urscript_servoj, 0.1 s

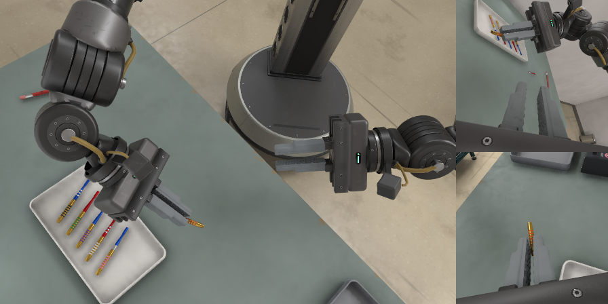R joints 102 40 -126 42 -21 66 -119, 731 -397 85, 32 72 -61, 94 -30 14, 6. L joints 76 -16 -32 34 -62 1 74, 644 -248 141, 6 -97 -25, -69 -22 69, 16. Torso joints 571. Camera 875 -381 636, -42 9 -90, -4 99 11
servoj([1.7821, 0.7059, -2.2003, 0.7339, -0.3645, 1.1513, -2.0849]) # right
rq_move(241) # right
servoj([1.3255, -0.2830, -0.5608, 0.5896, -1.0736, 0.0220, 1.2914]) # left
rq_move(219) # left
set_torso([0.571])

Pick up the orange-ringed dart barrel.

servoj([1.8481, 0.9156, -2.1166, 1.1057, -0.2861, 0.9997, -2.2354]) # right
rq_move(254) # right
servoj([1.3108, -0.2954, -0.4949, 0.5879, -1.0929, -0.0351, 1.4466]) # left
